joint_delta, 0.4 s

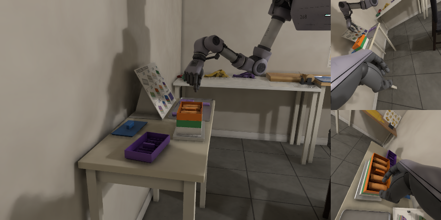R joints 12 9 107 28 -90 -31, 504 -258 190, -3 -5 -100, 78 62 -5, 12, tips 15 28 124, 22 66 125, 5 44 74, -11 40 66, -27 37 59. L joints 20 37 72 71 -104 -101, 431 451 131, 0 0 -100, 12 99 0, 21, tips 15 -29 124, 22 -65 126, 5 -65 125, -11 -40 66, -27 -38 59. Torso joints 718. Base. Camera 1110 851 455, -36 -89 -29, -93 37 0

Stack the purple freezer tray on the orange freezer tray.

R501501499501500500500t500500500i500499500m500500499r500500499l500500500 L501499499499500500499t499500500i500500500m500501500r500500500l500500501 B526488462
